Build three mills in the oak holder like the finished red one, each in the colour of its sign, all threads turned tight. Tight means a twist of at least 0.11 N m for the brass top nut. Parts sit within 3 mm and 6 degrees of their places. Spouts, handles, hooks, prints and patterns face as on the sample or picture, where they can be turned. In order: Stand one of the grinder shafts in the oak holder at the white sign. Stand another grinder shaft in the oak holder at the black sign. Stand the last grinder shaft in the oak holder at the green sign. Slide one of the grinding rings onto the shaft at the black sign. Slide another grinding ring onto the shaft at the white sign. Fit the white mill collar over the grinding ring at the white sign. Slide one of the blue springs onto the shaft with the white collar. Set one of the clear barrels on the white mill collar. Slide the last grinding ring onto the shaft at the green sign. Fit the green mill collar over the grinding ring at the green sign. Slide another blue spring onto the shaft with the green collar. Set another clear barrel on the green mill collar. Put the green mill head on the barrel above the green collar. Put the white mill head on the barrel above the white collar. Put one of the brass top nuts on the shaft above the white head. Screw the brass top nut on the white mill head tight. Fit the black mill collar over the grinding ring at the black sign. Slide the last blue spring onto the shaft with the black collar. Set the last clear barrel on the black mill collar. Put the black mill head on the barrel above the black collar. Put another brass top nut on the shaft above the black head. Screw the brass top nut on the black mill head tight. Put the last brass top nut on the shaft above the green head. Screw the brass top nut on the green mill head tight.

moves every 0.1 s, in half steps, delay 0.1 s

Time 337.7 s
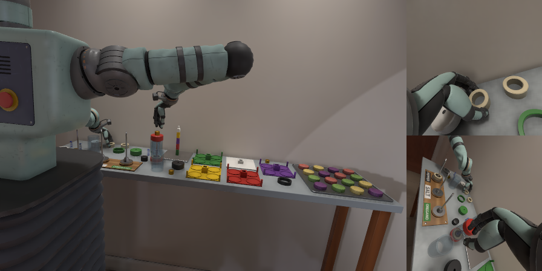C514 R460548479500600500445500583016t512525604i520554605m505554605e521485407 L384593544536593508523500403038t513487605i520436605m505436605e313527480

Li499503499
hold
hold
L498482498e497488506
L497466496e491478507
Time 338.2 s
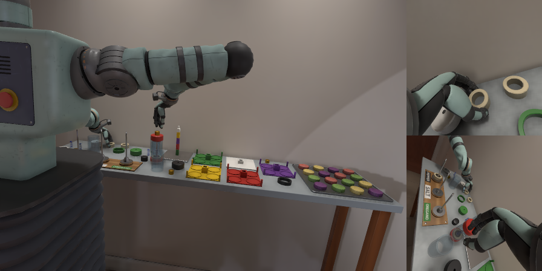C514 R460548479500600500445500583016t513525604i520554605m505554605e521486407 L384593544536593508523500403038t513487604i520436605m505436605e313527480

L502446482t500494499m500503499e483472506
L505428465e476466505
L511422444t500493499i500504500e474468503
L517422427e478468503
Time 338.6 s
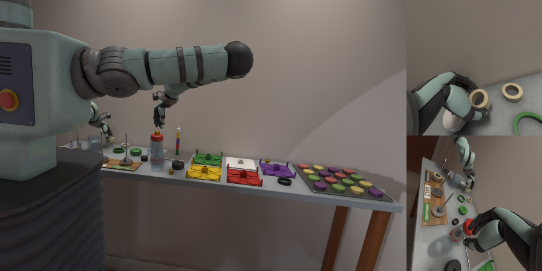C514 R460548479499600500445500583016t513525604i520554605m505554605e521486407 L385581539536593509523500403038t513487604i520436605m505436605e307520482

L518426419500510500500e476466501
L519432415500520500500e474466499
L519436413498528500500e476466499
L518440409498534500500e478466499
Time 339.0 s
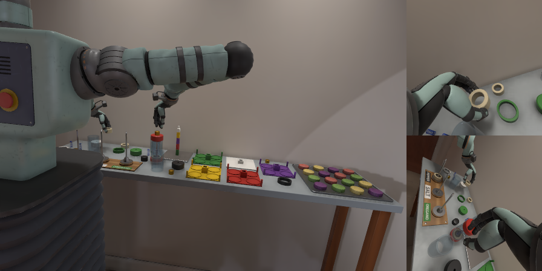C514 R460548479499600500445500583016t513525604i520554605m505554605e521486407 L388567524537593507516501401038t512487604i520436605m505436605e303514482

L520442407500536500500e486464500
L522446406498534500500
L522456406498534500500
L521468411498532500500
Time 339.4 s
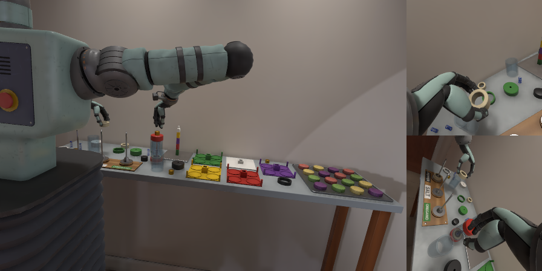C514 R460548479500600500445500583016t512525604i520554605m505554605e521486407 L393555504537593497491501400038t512487604i520436605m505436605e300507482

L515486433498524498500
L509504459498516498500
L503506479500510500500
L499500492
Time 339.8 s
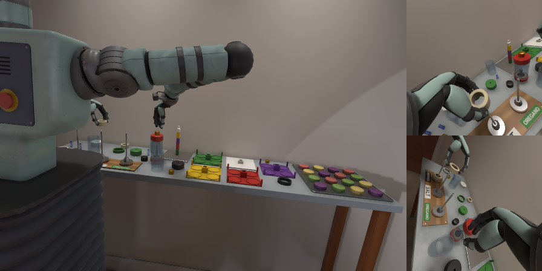C514 R460548479499600500445500583016t512525604i520554605m505554605e521486407 L396553489536593490473500404038t512487604i520436605m505436605e300507482

hold
hold
L499512496498500500500
L499530494
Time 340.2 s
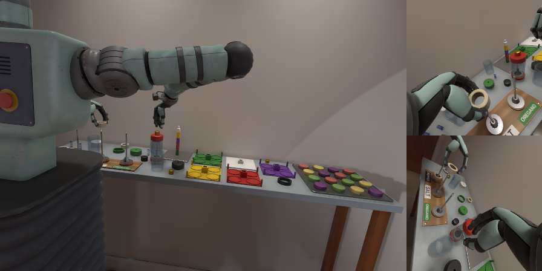C514 R460548479500600500445500583016t513525604i520554605m505554605e521486407 L396553489536593490472500404038t512487604i520436605m505436605e300507482

L499548494498500500500
L498560498
L496572499e500550488
L498580498e502554486
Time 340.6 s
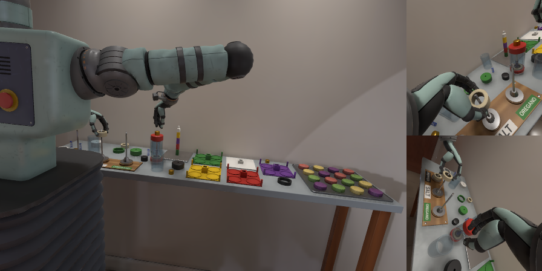C514 R460548479500600500445500583016t513525604i520554605m505554605e521486407 L397568488535593488472499404038t512487604i520436605m505436605e301517480

L498580498e504556483
L497574496e504550481
L498556498e504538485
L498538498e503526490
